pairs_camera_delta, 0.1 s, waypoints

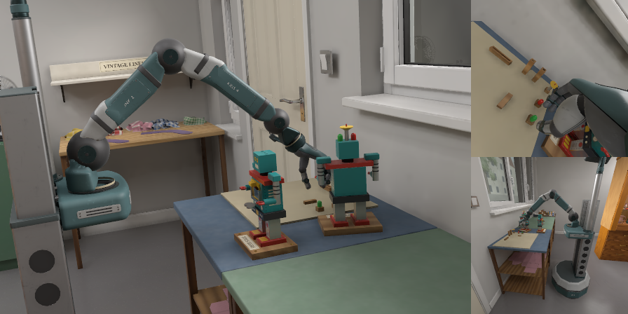R 243 82 1648, 8 97 22, 98 -11 17, 29, tips 15 25 125, 23 68 125, 6 69 125. Base. Camera 557, -8 -97 -22

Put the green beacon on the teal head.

position x=+7 y=+0 z=-1 rotation rx=+0.0 ry=+0.2 rz=-0.4 grip=-1 thumb thumb_x=+0 thumb_y=+0 thumb_z=+0 index index_x=+0 index_y=+0 index_z=+0 middle middle_x=+0 middle_y=+0 middle_z=+0 | base forward=+0 left=+0 turn_left=+0.0
